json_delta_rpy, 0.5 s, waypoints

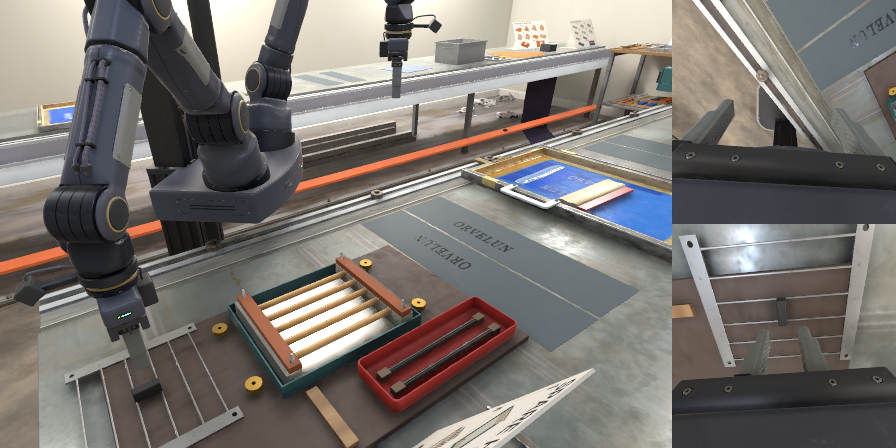R 84 -665 101, 1 0 -100, -67 75 0, 32. L 442 57 331, 0 0 -100, 0 -100 0, 110. Base. Camera 440 -1064 544, -13 87 -48, 99 13 -3

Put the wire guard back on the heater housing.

{"right": {"position": {"x": -2.7, "y": -5.7, "z": -69.7}, "rotation": {"roll": 0.0, "pitch": 0.3, "yaw": -0.8}}, "left": {"position": {"x": 0.4, "y": 0.1, "z": -0.2}}}
